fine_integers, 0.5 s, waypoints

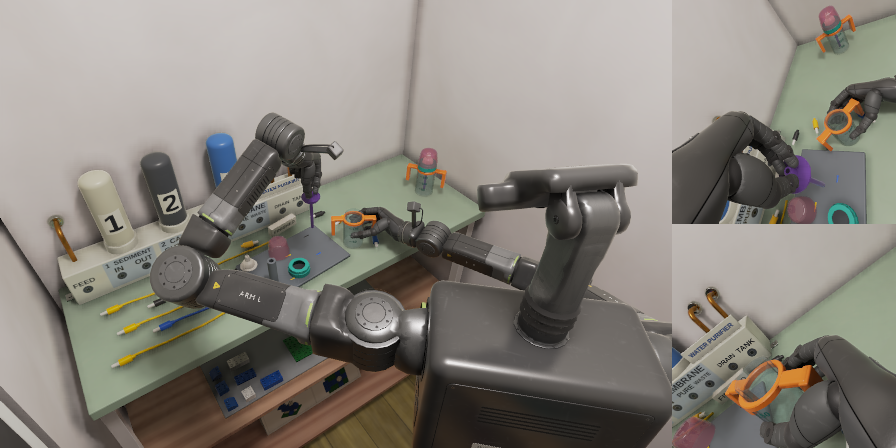R 520 329 918, -19 94 -30, 98 20 0, 51, tips 15 12 124, 21 77 125, 4 78 126, -12 76 121, -28 73 109. L 413 420 1103, 0 0 -100, -100 8 0, 4, tips 15 -37 125, 24 -56 126, 7 -57 125, -10 -41 60, -21 -41 54. Base. Camera -383 198 1703, 75 15 -65, 19 -98 -1
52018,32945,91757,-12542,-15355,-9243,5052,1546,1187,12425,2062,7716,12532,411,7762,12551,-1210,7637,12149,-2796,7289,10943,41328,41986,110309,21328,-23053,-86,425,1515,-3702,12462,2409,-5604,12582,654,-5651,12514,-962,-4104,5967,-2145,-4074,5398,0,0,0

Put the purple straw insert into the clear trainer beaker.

52027,32979,91759,-12464,-15430,-9101,3640,1453,3586,12026,2012,6511,12335,411,6960,12251,-1310,7334,12149,-2789,7272,10942,50464,34564,108972,18497,-25418,-76,0,1589,-4361,12212,2312,-5220,12458,630,-5436,12376,-971,-4122,5955,-2116,-4072,5386,43,46,-1
